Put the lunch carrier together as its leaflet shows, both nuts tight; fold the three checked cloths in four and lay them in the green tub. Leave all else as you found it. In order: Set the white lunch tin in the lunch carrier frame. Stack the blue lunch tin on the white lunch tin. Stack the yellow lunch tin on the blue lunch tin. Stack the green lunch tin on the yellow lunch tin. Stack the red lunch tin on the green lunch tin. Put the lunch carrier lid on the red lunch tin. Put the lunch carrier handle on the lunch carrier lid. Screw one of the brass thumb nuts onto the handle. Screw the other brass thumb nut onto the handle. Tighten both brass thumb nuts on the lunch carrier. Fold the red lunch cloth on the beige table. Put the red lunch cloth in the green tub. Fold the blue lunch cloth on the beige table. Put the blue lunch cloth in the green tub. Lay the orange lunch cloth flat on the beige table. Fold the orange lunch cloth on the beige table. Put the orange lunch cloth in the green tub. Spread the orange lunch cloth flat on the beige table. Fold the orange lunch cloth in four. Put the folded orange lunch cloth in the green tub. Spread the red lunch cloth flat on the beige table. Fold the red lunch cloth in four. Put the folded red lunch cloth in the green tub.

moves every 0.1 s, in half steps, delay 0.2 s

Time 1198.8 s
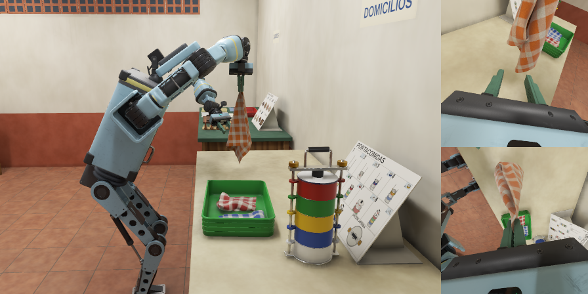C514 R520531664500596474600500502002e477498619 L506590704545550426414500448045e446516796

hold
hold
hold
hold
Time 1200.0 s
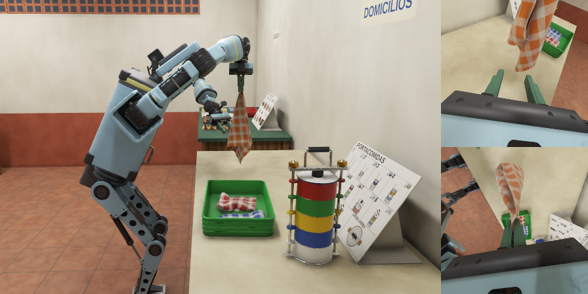C514 R520531664500597474600500502002e477498619 L506590704545550426414500448045e446516796

hold
R500500500500502500500 L500500498498498500500
R498500500500504500500 L502498496498496498489e505494492
R498500500500508500500 L503494494498496498500e502496496
R498500500500512500500 L505492492496494496500e504500496
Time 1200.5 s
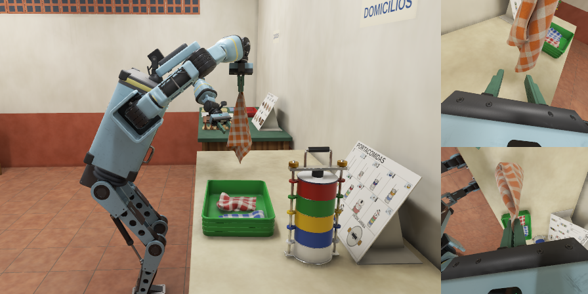C514 R520531664500597474600500502002e477498619 L506590704545550426415500448045e447516796

R496500500500514500500 L505492490494492495500e507500495
R494500499500516500500 L507490491494490495500e507494491
R494500499500516500500 L507490489495488493500e509494489
R496500500500516500500 L507490489493488493500e511494487
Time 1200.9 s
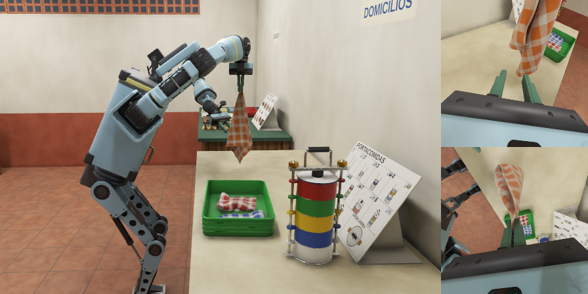C514 R520531664498596474600500493002e477498619 L507588702551546427418501443034e448515794

R496500500500518502500 L507490491492490495500e512494485
R496500500500518502500 L507490491494490495500e512492483
R496500500500516500500 L507490489495490493500
R496500500500516498500 L505488488493488493500
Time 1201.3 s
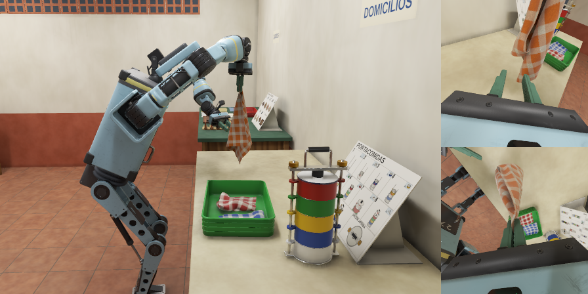C514 R518531664494596474598501480002e477498619 L509586700559540430423501436034e451514791

R494500499500518500500e494494501 L505490488493488493500
R494500499500518500500 L507490491495490493500e513508489
R496500500500516500500 L507490491495490493500e513512493
R496500500500516500500 L507488491492490495500e513512491
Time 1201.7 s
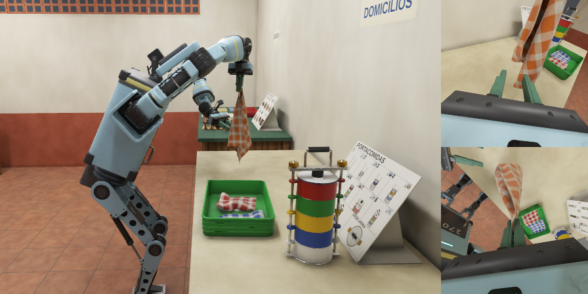C514 R517531664491596475595500467002e476497619 L511584697567534434429502430034e454514787

R496500500500518500500 L507490489492490495500e515508488
R496498500500518500500 L507488491495490493500e513504487
R496500500500516500500 L505490490495490493500
R496500500500516500500 L505490490495488493500
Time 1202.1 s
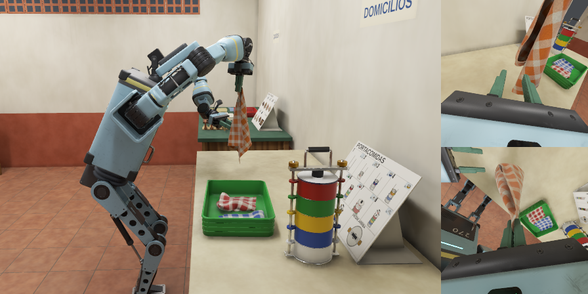C514 R517531664488597477590500456002e476497619 L512581695573528437435502424034e457515785

R496500500500518500500 L507488489495488493500e518510486
R496500500500518500500 L507488489492490495500e515518491
R496500502500514500500 L505492492492490495500e515520495
R496500502500512500500 L503492494496492496500e510518499
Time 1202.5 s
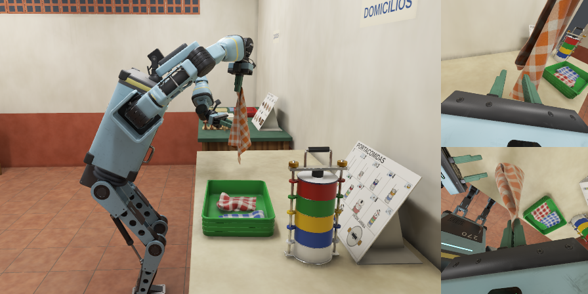C514 R516531664485596478583500445002e476497619 L514579693579522443441501419034e460517782

R496498500500510500500 L503494494498494496500e508510499
R498500498500506500500 L502498496498496498500
hold
L500500500
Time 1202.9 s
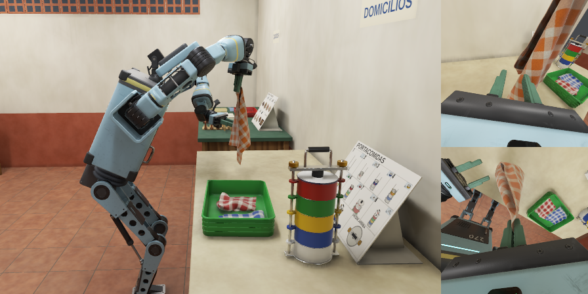C514 R515531664484596479579500438002e476497619 L514578692582518447445501416034e462520782

hold
hold
hold
hold
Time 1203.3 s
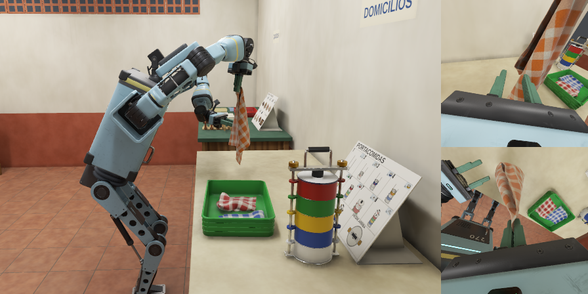C514 R515531664484597480578500438002e476497618 L515577692583518447446500416034e462520781

hold
hold
hold
hold
hold
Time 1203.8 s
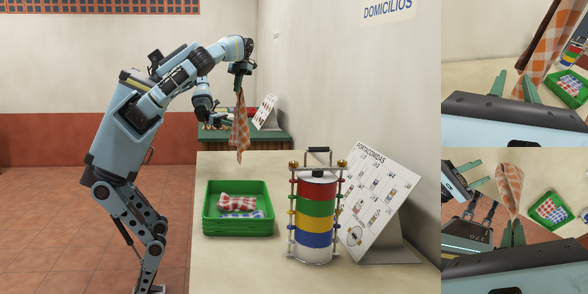C514 R515531664484597480578500438002e476497618 L515577692583518447446500416034e462520781

hold
hold
hold
hold
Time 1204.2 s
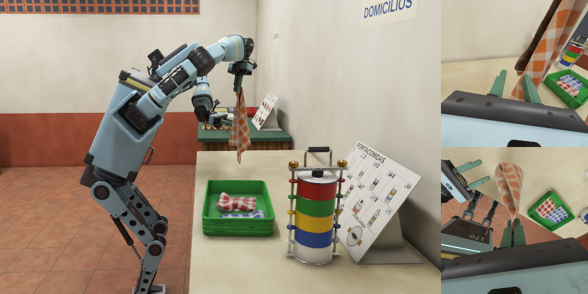C514 R515531664484597480578500438002e476497618 L515577692583518447446500416034e462520781

hold
hold
hold
hold
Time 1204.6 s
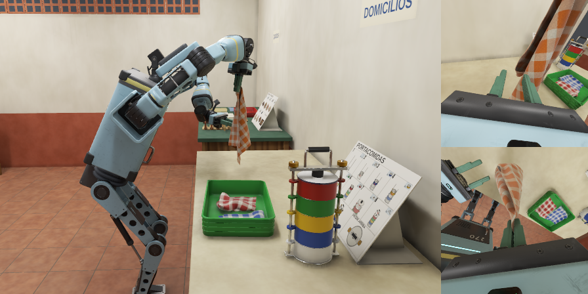C514 R515531664484597480578500438002e476497618 L515577692583518447446500416034e462520781

hold
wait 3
L502498498
L507498495e503490492
L511496489e507474473
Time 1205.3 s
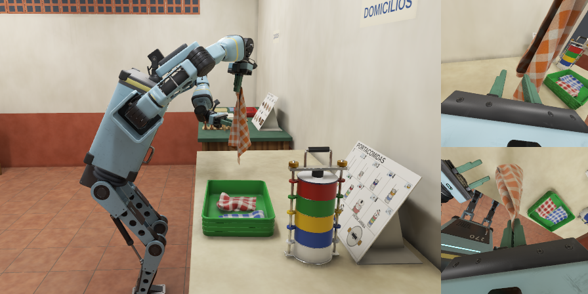C514 R515531664484597480578500438002e476497618 L515577692583518447446500416034e462520781

L516494486e509462457
L520494484e508456446
L520496484e506458444
L522498484e505468452
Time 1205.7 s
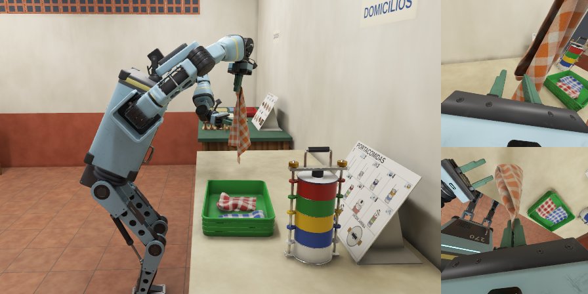C514 R515531664484597480578500438002e476497618 L517576689583518447446500416034e463515776

L522500486e506480460
L522502486e507488467
L520504486e507492469
L517506488e507494471
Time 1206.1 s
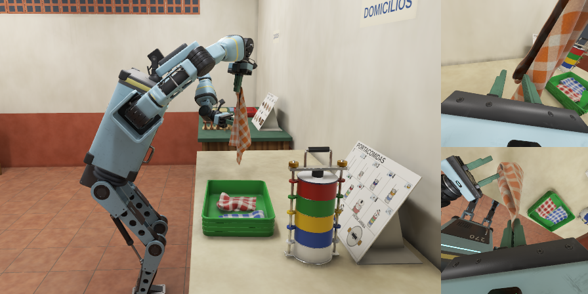C514 R515531664484597480578500438002e476497618 L523576686583518447446501416034e465508764

L515504490e504494476
L511502491e504496482
L507502495e503498490
L504500498e500498496
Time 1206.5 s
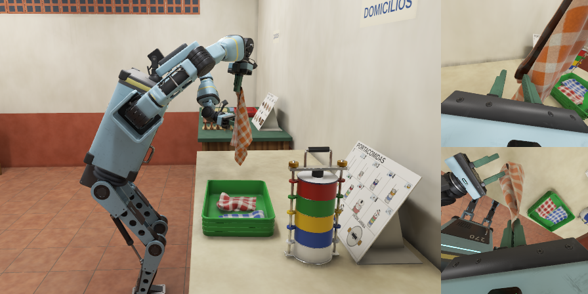C514 R515531664484596480578500438002e476497618 L526577683583518447446501416034e467507758

Le500500498
hold
hold
hold
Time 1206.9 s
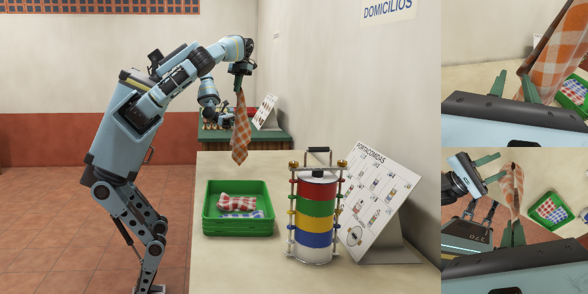C514 R515531664484597480578500438002e476497618 L527577683583518447446500416034e467507758

hold
hold
hold
hold
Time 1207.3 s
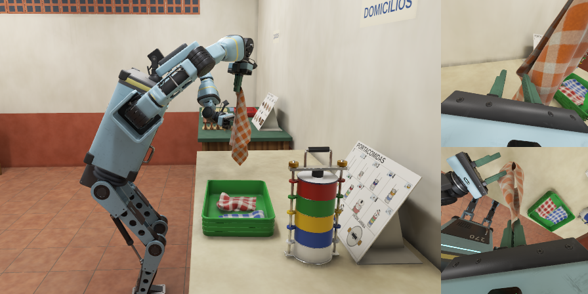C514 R515531664484597480578500438002e476497618 L527577683583518447446501416034e467507758

hold
hold
hold
hold
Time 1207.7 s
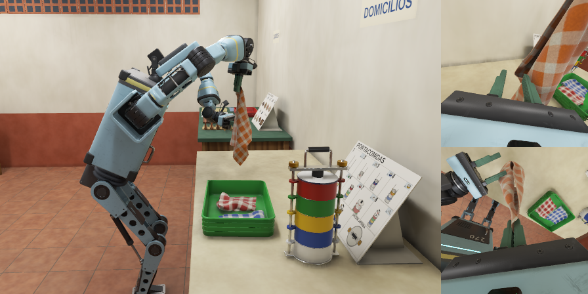C514 R515531664484597480578500438002e476497618 L527577683583518447446501416034e467507758

hold
hold
hold
hold
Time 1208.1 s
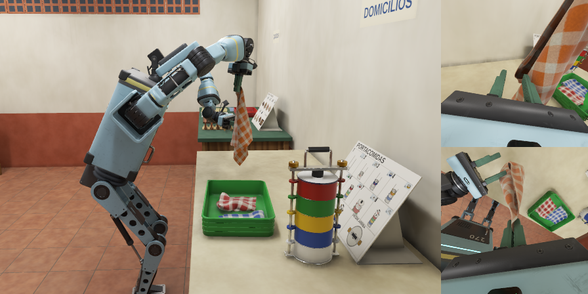C514 R515531664484597480578500438002e476497618 L527577683583518447446501416034e467507758

hold
hold
hold
hold
hold
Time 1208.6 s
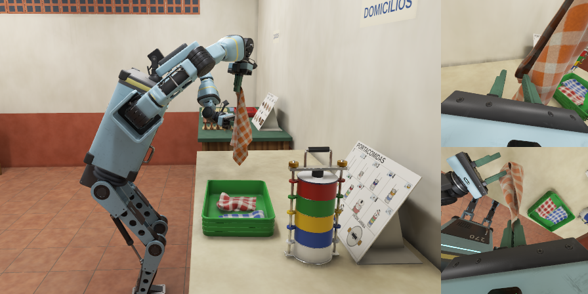C514 R515531664484597480578500438002e476497618 L527577683583518447446501416034e467507758

hold
hold
hold
hold
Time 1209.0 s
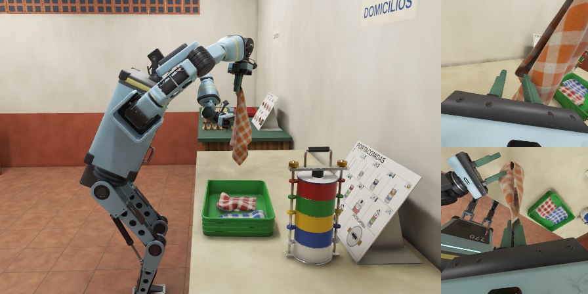C514 R515531664484597480578500438002e476497618 L527577683583518447446501416034e467507758

hold
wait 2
R500500500500498500500
R500500500500496500500
R500500500500492500500
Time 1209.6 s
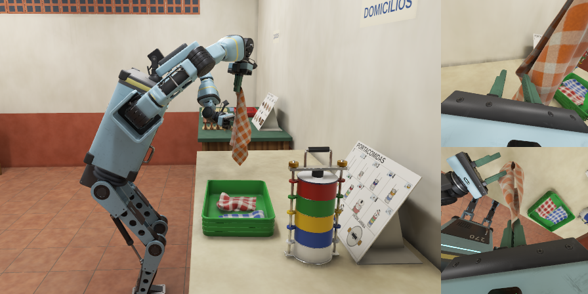C514 R515531664484597479579500438002e476497618 L527577683583518447446501416034e467507758

R500500500500486500500
R500500500500482500500
R500500500500480500500
R500500500500480500500
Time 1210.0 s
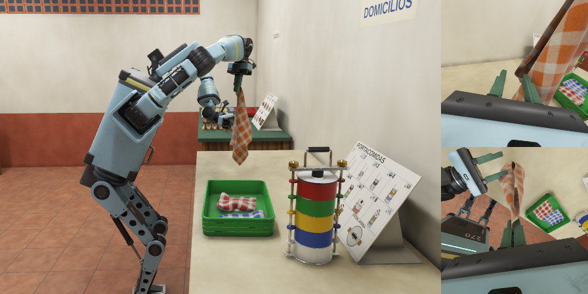C514 R515531664485596478583500445002e476497618 L527577683583518447446501416034e467507758

R500500500500478500500e496494502
R500500500500478500500
R500498502500478500500
R500500500500478500500
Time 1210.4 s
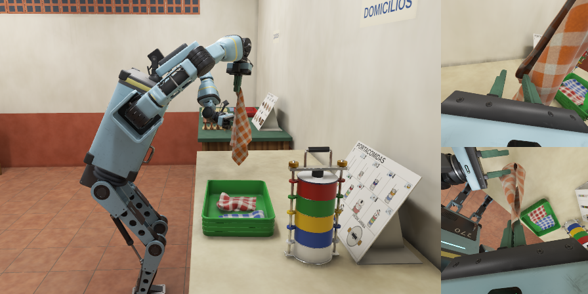C514 R515531664490596476592500460002e476496618 L527577683583518447446501416034e467507758

R500500500500478500500
R500500500500480500500
R500500500500484500500
R500500500500488500500
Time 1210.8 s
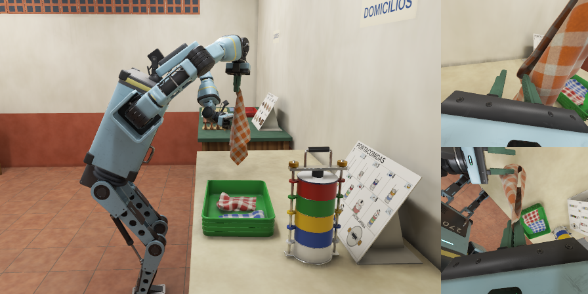C514 R515531664494596474597500476002e476496617 L527577683583518447446501416034e467507758

R500500500500492500500
hold
hold
hold
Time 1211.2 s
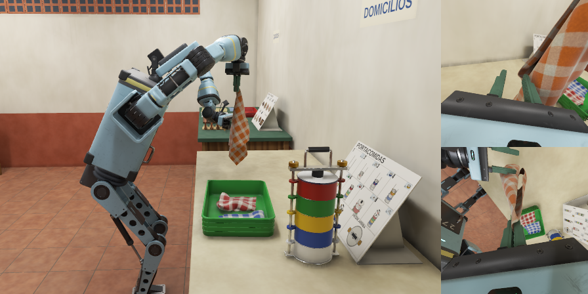C514 R515531664495596474598500482002e476496617 L527577683583518447446501416034e467507758

hold
hold
hold
hold
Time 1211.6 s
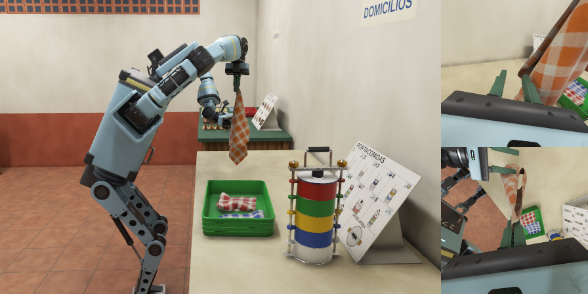C514 R515531664495596474598500482002e476496617 L527577683583518447446501416034e467507758

hold
hold
hold
hold
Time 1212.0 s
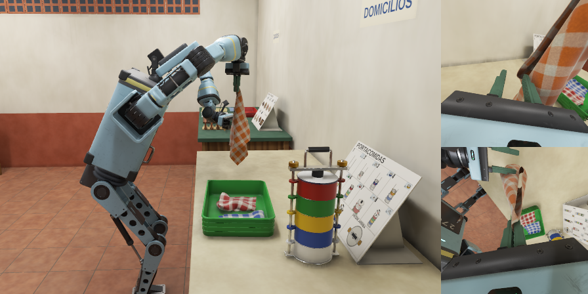C514 R515531664495596474598500481002e476496617 L527577683583518447446501416034e467507758

L500500500500502500500
L500500500500506500500e500512520
L502500500498508500500e500518534
L502500500498512500500e500522538
L502498498500516500500e497528546
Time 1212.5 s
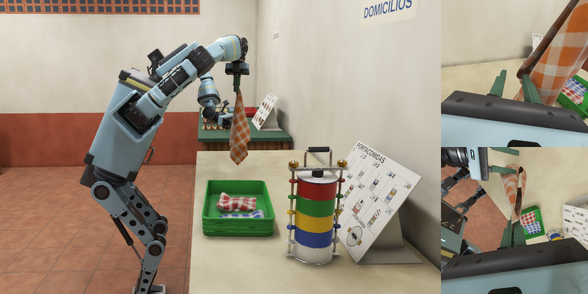C514 R515531664495596474598500481002e476496617 L527577683582518445444500417034e467509761

L502500498500518500500e496538556
L502500498500520500500e494542558
L504500498500520500500e492542555
L504500498500520500500
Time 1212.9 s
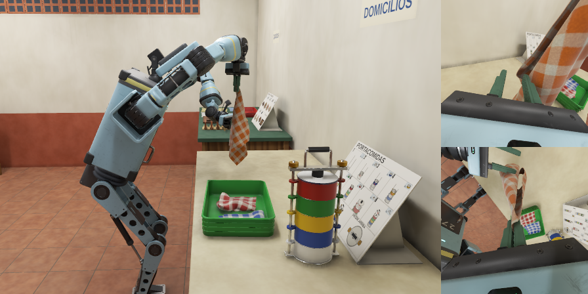C514 R515531664495596474598500481002e476496617 L527577683574518436435500424034e466516772

L502500498500520500500
L502498496500520500500
L502500496500520500500
L502500498500518500500
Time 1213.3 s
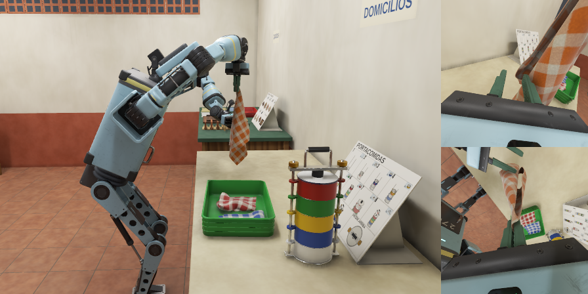C514 R515531664495596474598500481002e476496617 L528577682564518425424500435034e464524780

L502500500500514500500
L500500500500510500500
L500500500500506500500
hold
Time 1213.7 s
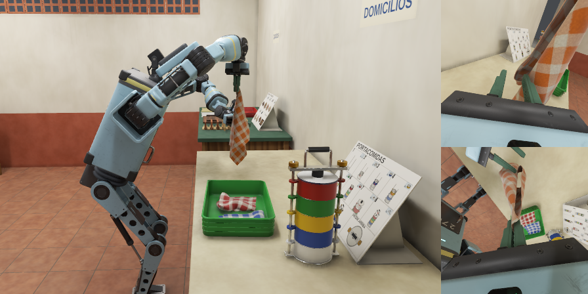C514 R515531664495596474598500481002e476496617 L528577682555518418417500444034e464530785

hold
hold
hold
hold
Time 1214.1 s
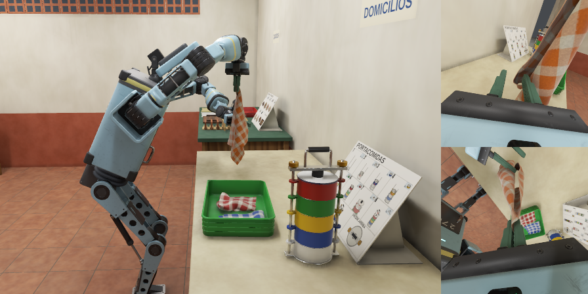C514 R515531664495596474598500481002e476496617 L528577682553518417416500446034e463533786

hold
hold
hold
hold
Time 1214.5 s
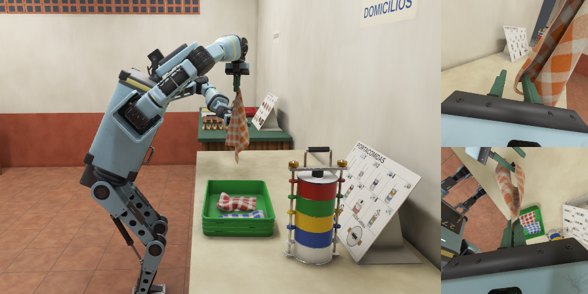C514 R515531664495596474598500481002e476496617 L528577682553518417416500446034e463533786

hold
hold
hold
hold
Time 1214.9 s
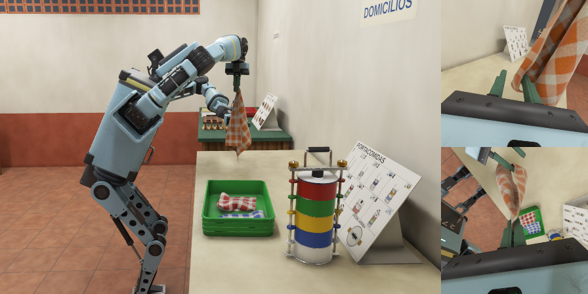C514 R515531664495596474598500481002e476496617 L528577682553518417416500446034e463533786

hold
hold
hold
hold
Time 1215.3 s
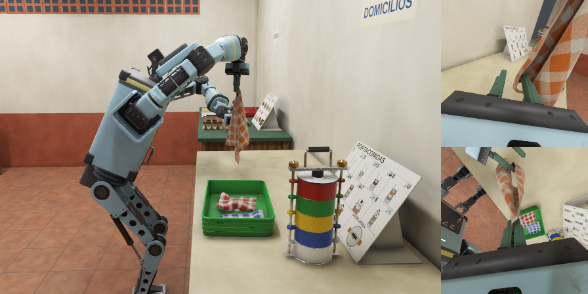C514 R515531664495596474598500481002e476496617 L528577682553518417416500446034e463533786

hold
hold
hold
hold
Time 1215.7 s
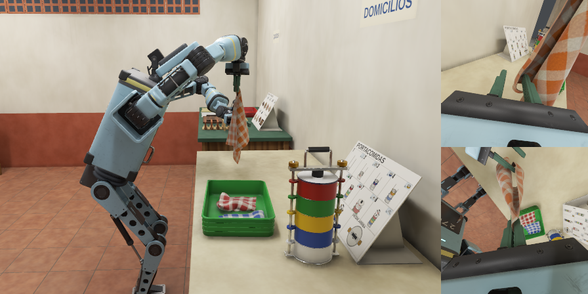C514 R515531664495596474598500481002e476496617 L528577682553518417416500446034e463533786

hold
hold
hold
hold
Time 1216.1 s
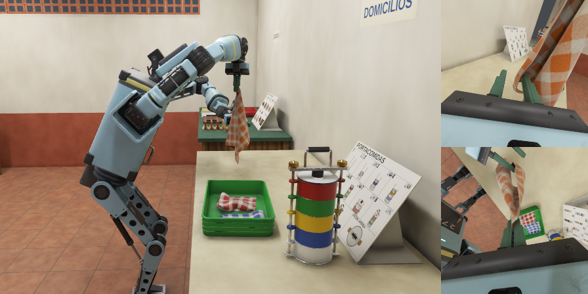C514 R515531664495596474598500481002e476496617 L528577682553518417416500446034e463533786

hold
hold
hold
L500502496500500500496
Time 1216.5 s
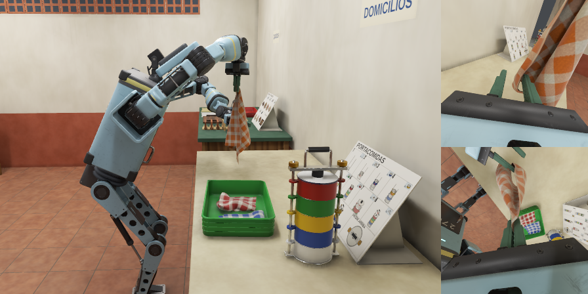C514 R515531664495596474598500481002e476496617 L528577682553518417416500446034e463533786

L503504492500500500492
L503504488
L501504488500500500495
L501508492
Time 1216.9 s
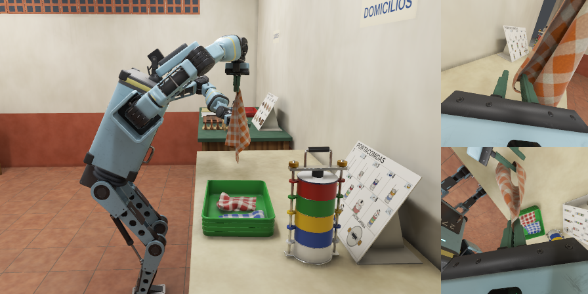C514 R515531664495596474598500481002e476496617 L529578680553518417416500446026e464533786

L500514498500500500496
L500516498
L500514498
L498510498
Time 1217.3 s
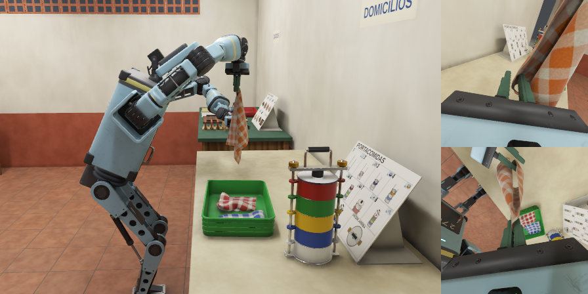C514 R515531664495596474598500481002e476496617 L529580679553518417416500446017e466534784

L498508498
hold
hold
hold
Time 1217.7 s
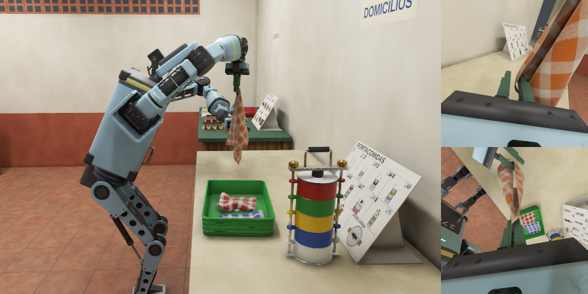C514 R515531664495596474598500481002e476496617 L529582679553518417416500446017e466535783

hold
hold
hold
hold
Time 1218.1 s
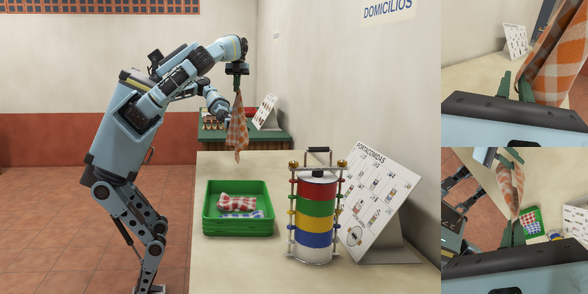C514 R515531664495596474598500481002e476496617 L529582679553518417416500446017e466535783

hold
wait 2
L500502498500500500483
L498502498
L498502498
